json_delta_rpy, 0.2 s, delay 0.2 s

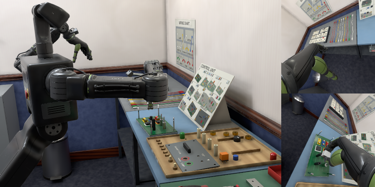R 483 4 144, 1 1 -100, 43 90 1, 16, tips 15 31 124, 24 61 125, 6 62 125, -10 43 56, -22 42 50. L 300 501 321, -1 0 -100, -94 -35 1, 96, tips 15 12 123, 21 -106 124, 4 -106 125, -13 -107 122, -28 -104 102. Base. Camera -176 -1339 579, 40 88 -25, 90 -42 -5

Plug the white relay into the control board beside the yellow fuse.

{"right": {"position": {"x": 5.1, "y": 17.3, "z": -22.1}, "rotation": {"roll": 0.1, "pitch": -0.3, "yaw": 3.6}, "grip": 0.02}}
